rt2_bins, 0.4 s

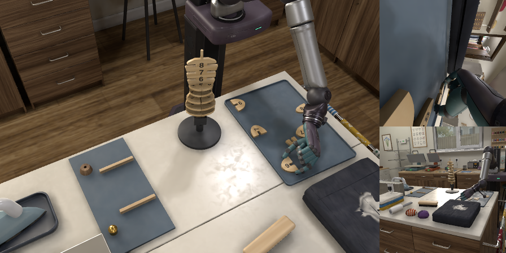R 714 -152 893, -1 -81 -58, 100 -2 1, 34, tips 12 13 124, 14 81 125, 6 44 65, -10 40 58, -21 40 53. Base. Camera 1223 -823 1950, -57 32 -75, 48 88 1

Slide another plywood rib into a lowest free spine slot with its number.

0 122 133 146 128 127 124 203 128 128 128 128 128 128 128 129 127 128 129 127 128 129 127 128 128 128
